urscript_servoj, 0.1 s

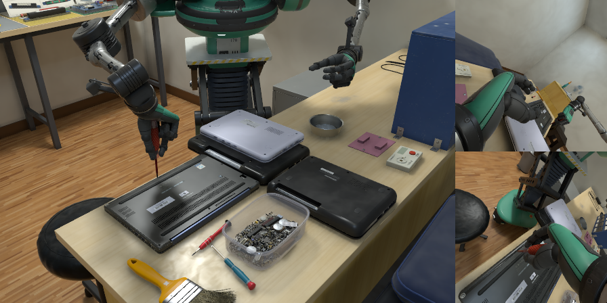R joints 71 35 -59 66 88 -108 -126, 529 -228 91, 17 -2 -99, -88 44 -16, 10, tips 16 33 124, 24 59 125, 7 56 125, -10 43 56, -22 42 51. L joints -66 59 31 138 41 22 95, 363 211 207, 37 -93 -2, -93 -36 -3, 42, tips 15 -18 124, 23 -75 126, 6 -75 125, -10 -40 66, -21 -39 60. Torso joints 228. Base. Camera 1373 -137 584, -85 8 -51, 11 99 -2
servoj([1.2431, 0.6074, -1.0297, 1.1543, 1.5373, -1.8936, -2.1950]) # right
rq_move(229) # right
set_thumb([0.016, 0.033, 0.124]) # right
set_index([0.024, 0.059, 0.125]) # right
set_middle([0.007, 0.056, 0.125]) # right
set_ring([-0.010, 0.043, 0.056]) # right
set_little([-0.022, 0.042, 0.051]) # right
servoj([-1.1569, 1.0215, 0.5489, 2.4021, 0.7168, 0.3863, 1.6550]) # left
rq_move(144) # left
set_thumb([0.015, -0.018, 0.124]) # left
set_index([0.023, -0.075, 0.126]) # left
set_middle([0.006, -0.075, 0.125]) # left
set_ring([-0.010, -0.040, 0.066]) # left
set_little([-0.021, -0.039, 0.060]) # left
set_torso([0.228])
set_base([0.000, 0.000, 0.0000])

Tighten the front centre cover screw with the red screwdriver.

servoj([1.2397, 0.6065, -1.0306, 1.1514, 1.5346, -1.8892, -2.1978]) # right
rq_move(253) # right
set_thumb([0.018, 0.049, 0.119]) # right
set_index([0.022, 0.049, 0.122]) # right
set_middle([0.006, 0.051, 0.123]) # right
set_ring([-0.010, 0.044, 0.056]) # right
set_little([-0.021, 0.042, 0.050]) # right
servoj([-1.1559, 1.0221, 0.5483, 2.4016, 0.7171, 0.3860, 1.6549]) # left
rq_move(143) # left
set_thumb([0.015, -0.018, 0.125]) # left
set_ring([-0.010, -0.041, 0.066]) # left
set_base([0.000, 0.000, -0.0001])
